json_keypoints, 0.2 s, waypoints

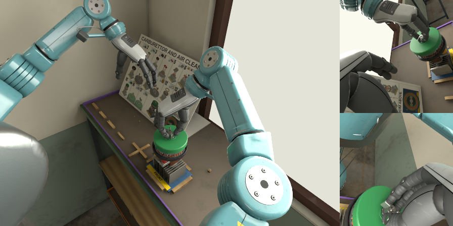R 531 -57 197, 0 1 -100, -63 78 0, 11, tips 15 34 124, 24 60 125, 6 59 126. L 604 123 265, 1 0 -100, -19 98 0, 96, tips 15 12 123, 24 -106 124, 6 -106 125. Base. Camera 160 -263 620, 67 38 -64, 52 -85 4
{"right": {"points": [530.9, -57.6, 316.8, 541.0, -69.0, 196.7, 521.6, -45.0, 196.8], "thumb": [15.4, 33.6, 124.3], "index": [23.9, 60.2, 125.2], "middle": [6.0, 58.7, 125.7]}, "left": {"points": [602.9, 123.3, 385.3, 592.4, 180.3, 265.3, 614.8, 66.5, 265.3], "thumb": [14.6, 12.2, 122.9], "index": [24.1, -105.7, 123.9], "middle": [6.0, -105.9, 125.5]}, "base": [0.0, 0.0, 0.000]}

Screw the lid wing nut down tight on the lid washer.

{"right": {"points": [531.0, -57.7, 316.8, 537.7, -64.9, 196.8, 525.1, -49.3, 196.8], "thumb": [15.4, 41.3, 122.6], "index": [22.9, 56.1, 124.5], "middle": [6.0, 53.5, 124.2]}, "left": {"points": [603.0, 123.2, 385.2, 592.4, 180.3, 265.3, 614.9, 66.5, 265.2], "thumb": [14.7, 12.3, 122.9], "middle": [6.0, -105.8, 125.4]}, "base": [0.1, 0.1, 0.000]}
